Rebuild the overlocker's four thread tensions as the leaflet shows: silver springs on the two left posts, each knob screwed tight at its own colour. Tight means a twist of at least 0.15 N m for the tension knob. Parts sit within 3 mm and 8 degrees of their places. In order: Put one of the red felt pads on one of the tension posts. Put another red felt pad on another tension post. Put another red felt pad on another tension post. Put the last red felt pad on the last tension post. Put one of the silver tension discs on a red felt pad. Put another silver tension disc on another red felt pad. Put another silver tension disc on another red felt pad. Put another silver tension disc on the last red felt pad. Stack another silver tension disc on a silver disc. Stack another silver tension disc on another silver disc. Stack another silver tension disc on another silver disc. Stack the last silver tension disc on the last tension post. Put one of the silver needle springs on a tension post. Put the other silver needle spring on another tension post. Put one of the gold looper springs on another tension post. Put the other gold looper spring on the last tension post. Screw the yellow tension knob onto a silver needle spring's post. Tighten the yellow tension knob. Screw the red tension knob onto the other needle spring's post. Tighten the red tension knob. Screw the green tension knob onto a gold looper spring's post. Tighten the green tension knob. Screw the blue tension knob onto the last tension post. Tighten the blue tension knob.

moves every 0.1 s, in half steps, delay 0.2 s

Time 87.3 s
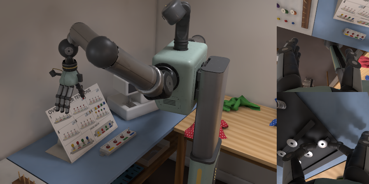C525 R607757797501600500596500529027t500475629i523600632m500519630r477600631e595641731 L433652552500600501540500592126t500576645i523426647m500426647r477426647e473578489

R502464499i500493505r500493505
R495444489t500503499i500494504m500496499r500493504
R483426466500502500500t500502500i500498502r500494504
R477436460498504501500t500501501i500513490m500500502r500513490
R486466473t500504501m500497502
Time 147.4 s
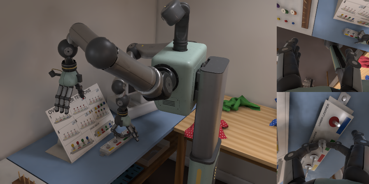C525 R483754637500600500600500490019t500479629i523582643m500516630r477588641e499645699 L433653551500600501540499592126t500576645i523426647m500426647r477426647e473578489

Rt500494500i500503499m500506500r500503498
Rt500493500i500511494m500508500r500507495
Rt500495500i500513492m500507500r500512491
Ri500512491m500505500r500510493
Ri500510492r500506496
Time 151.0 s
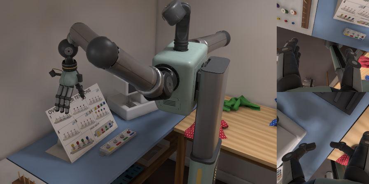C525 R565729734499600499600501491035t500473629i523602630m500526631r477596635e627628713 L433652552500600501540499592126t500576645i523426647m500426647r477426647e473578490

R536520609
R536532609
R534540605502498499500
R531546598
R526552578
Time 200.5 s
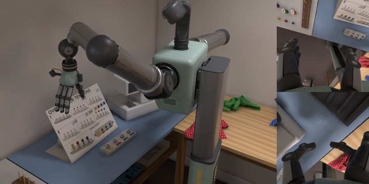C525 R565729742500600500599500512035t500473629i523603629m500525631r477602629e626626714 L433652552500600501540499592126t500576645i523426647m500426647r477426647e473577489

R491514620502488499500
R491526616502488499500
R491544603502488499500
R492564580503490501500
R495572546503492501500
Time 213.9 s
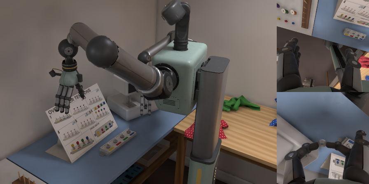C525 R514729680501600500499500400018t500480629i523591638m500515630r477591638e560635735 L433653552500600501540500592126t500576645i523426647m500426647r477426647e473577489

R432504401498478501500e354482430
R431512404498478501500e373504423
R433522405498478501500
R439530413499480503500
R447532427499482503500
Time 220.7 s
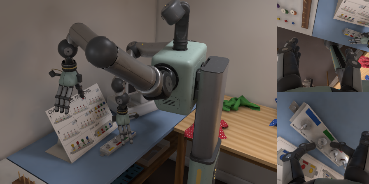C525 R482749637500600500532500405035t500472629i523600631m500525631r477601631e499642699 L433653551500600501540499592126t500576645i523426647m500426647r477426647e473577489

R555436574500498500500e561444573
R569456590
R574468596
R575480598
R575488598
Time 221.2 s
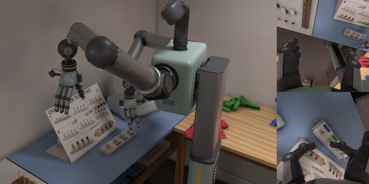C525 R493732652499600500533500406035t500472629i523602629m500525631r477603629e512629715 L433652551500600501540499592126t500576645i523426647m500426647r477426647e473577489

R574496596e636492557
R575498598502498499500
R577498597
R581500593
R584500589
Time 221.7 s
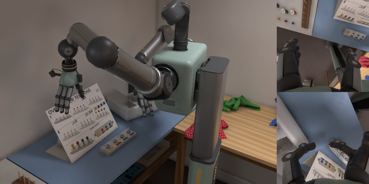C525 R513729679500600500534500406035t500472629i523602629m500525631r477603629e550627734 L433653552500600501540499592126t500576645i523426647m500426647r477426647e474578489

R589498585
R593500579
R594500576502498499500e646516445
R594500576e622498439
R593500579e604476440
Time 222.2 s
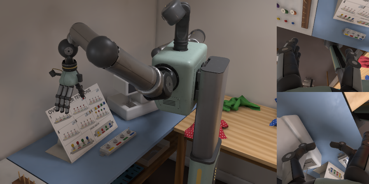C525 R536729703500600499534500406035t500472629i523602629m500525631r477603629e599633730 L433652552500600501540499592126t500576645i523426647m500426647r477426647e474578489

R588498583e580472444
R582498590e563482450
R575498593e540492462
R570500598502498499500e529494476
R569504600e516494486
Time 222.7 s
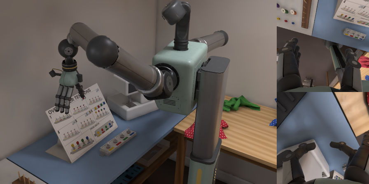C525 R561729726500600500535500406035t500472629i523602629m500525631r477603629e626629714 L433653552500600501540499592126t500576645i523426647m500426647r477426647e473577489

R566508598e504496498
R567510599e494498507
R566514598e487500515
R566516598e475502522
R564516598502498499500e467508530
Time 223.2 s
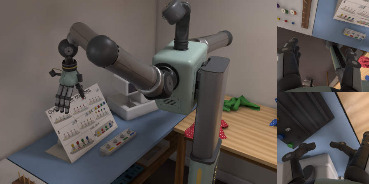C525 R579731754500600500536500407035t500472629i523602629m500525631r477603629e629627711 L433652552500600501540499592126t500576645i523426647m500426647r477426647e473577489

R565516596
R565516596
R557516584
R548514568502500499500
R535514548
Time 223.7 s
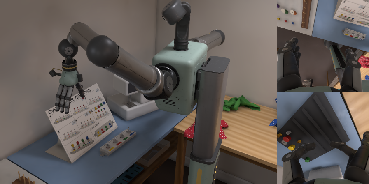C525 R598736783500600499537500407035t500472629i523602629m500525631r477603629e615629722 L433652552500600501540499592126t500576645i523426647m500426647r477426647e473577489

R520512526
R509508511
R505502502
hold
hold
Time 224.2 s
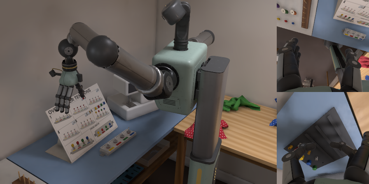C525 R605740793500600500537500407035t500472629i523602629m500525631r477603629e607632727 L433652552500600501540500592126t500576645i523426647m500426647r477426647e473577489

hold
hold
R499498498
R498498496
hold
hold
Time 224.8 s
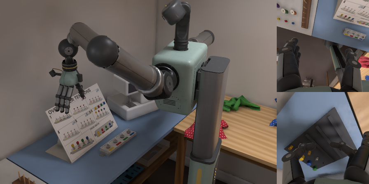C525 R605740793500600500537500407035t500472629i523602629m500525631r477603629e607632727 L433652552500600501540500592126t500576645i523426647m500426647r477426647e473577489

hold
B503499500
B512498500
R499498498 B524495500
B536493500
B545491500
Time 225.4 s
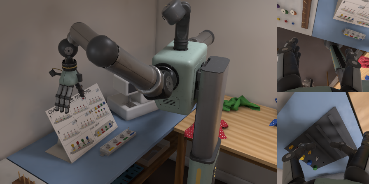C525 R604740794500600500537500407035t500472629i523602629m500525631r477603629e606632728 L433652552499600501540499592126t500576645i523426647m500426647r477426647e471577491

B551489499
B554489499
B553489500
B549490500
B542491500
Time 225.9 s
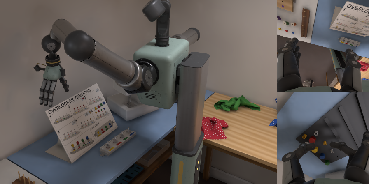C525 R580741811500600500537500407035t500472629i523602629m500525631r477603629e580632746 L408653570500600501540500592126t500576645i523426647m500426647r477426647e446577509

B532494500
B520496500
B509498500
hold
hold
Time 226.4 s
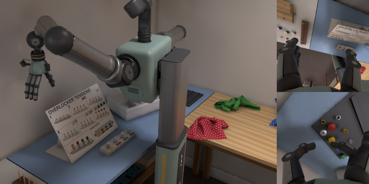C525 R565741821500600500537500407035t500472629i523602629m500525631r477603629e569631754 L393653580500600500540500592126t500576645i523426647m500426647r477426647e434578517

hold
hold
hold
hold
hold
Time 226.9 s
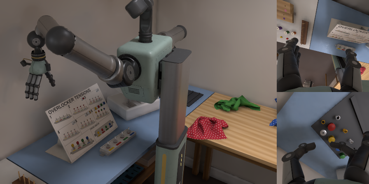C525 R566740821500600500537500407035t500472629i523602629m500525631r477603629e568632755 L394652580500600501540499592126t500576645i523426647m500426647r477426647e434577518

hold
hold
R503512497
R503530497
R505542496
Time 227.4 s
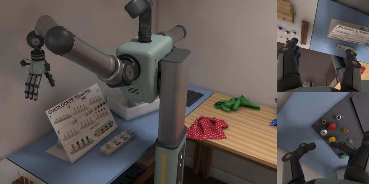C525 R565740821500600500537500407035t500472629i523602629m500525631r477603629e568631755 L394652580500600501540499592126t500576645i523426647m500426647r477426647e434577518

R506546495
R506536493
R504522494
R502510495
hold
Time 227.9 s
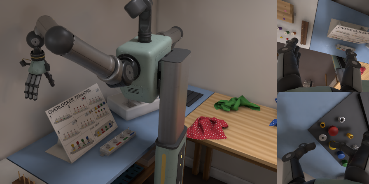C525 R566751821500600500537500407035t500472629i523602629m500525631r477603629e564634757 L394652580500600501540500592126t500576645i523426647m500426647r477426647e434577518

R499498498500498500500
hold
hold
hold
hold
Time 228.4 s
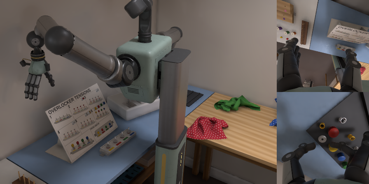C525 R566753820500600500537500407035t500472629i523602629m500525631r477603629e563635757 L394652580500600501540499592126t500576645i523426647m500426647r477426647e434577518

hold
R501506497
R501516497501498502500
R501520497
R501520497500498500500
R501516497
R501510497
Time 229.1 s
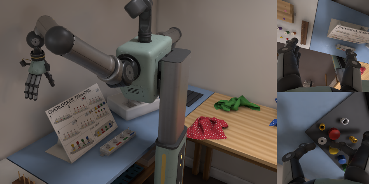C525 R567756820500600500538500408035t500472629i523602629m500525631r477603629e561636758 L394652580500600501540499592126t500576645i523426647m500426647r477426647e434577518

hold
hold
hold
hold
Rt500504500m500497500
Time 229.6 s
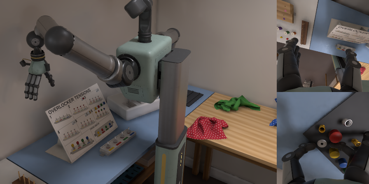C525 R567758820500600500539500408035t500472629i523602629m500525630r477603629e559637758 L394652580500600501540499592126t500576645i523426647m500426647r477426647e434577518

Rt500505500m500495500
hold
Rt500504500m500496500
Rm500496500
Rm500496500
Rt500503500m500496501
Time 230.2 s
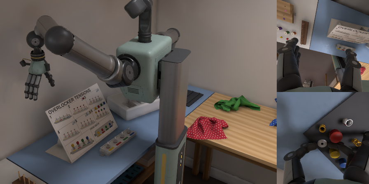C525 R566759820500600500539500408024t500477629i523602629m500519630r477603629e559637758 L394652580500600501540500592126t500576645i523426647m500426647r477426647e434577518

Rt500504500m500496500
Rm500495500
Rt500499500m500499500
R501500497t500501499i500498502m500496498r500497503
Rt500502498i500495504m500495497r500494505
R501498497t500504498i500494505m500494497r500494505
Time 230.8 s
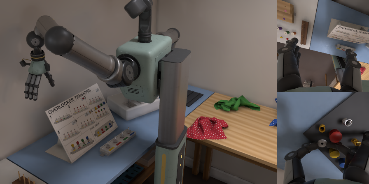C525 R566758820500600500539500408019t500479629i523602629m500516631r477603629e559637758 L394652580500600501540499592126t500576645i523426647m500426647r477426647e434577518

R501494497i500494505r500494505
R500482500i500494505r500494505
R500464500i500494505r500494505
R501446497i500493505r500493505
R503432497i500493504
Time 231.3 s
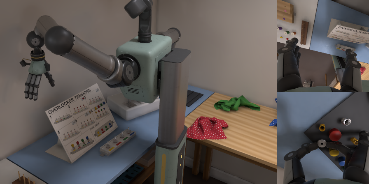C525 R566756820500600500539500408019t500479629i523595635m500516630r477596635e560636758 L394652580500600501540500592126t500576645i523426647m500426647r477426647e434577518

R503434497i500494504r500497502
R500452496i500494504r500497502
R499474498i500494503r500497502
R499490498i500497502
hold
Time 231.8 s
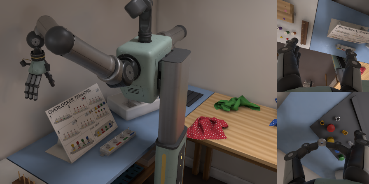C525 R566742820500600500539500408018t500479629i523586641m500515630r477589640e569631754 L394652580500600501540499592126t500576645i523426647m500426647r477426647e434577518

Ri500499501
R503496497i500499500
B497501500
B487502500
R503498497i500499500m500495498 B473505501
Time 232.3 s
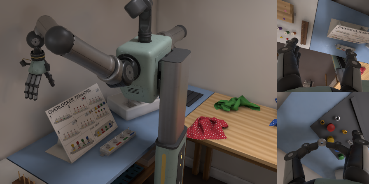C525 R566741820500600500539500408018t500479629i523583643m500515630r477587641e569631754 L394652580500600501540500592126t500576645i523426647m500426647r477426647e434577518

B459508501
B449510501
B443510501
B442510501
B443511500
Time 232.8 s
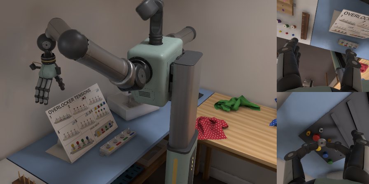C525 R583741809500600500539500408018t500479629i523582643m500515630r477587641e584631744 L411652568500600501540499592126t500576645i523426647m500426647r477426647e448578507

B451510500
B460507501
B473505501
B487503500
hold
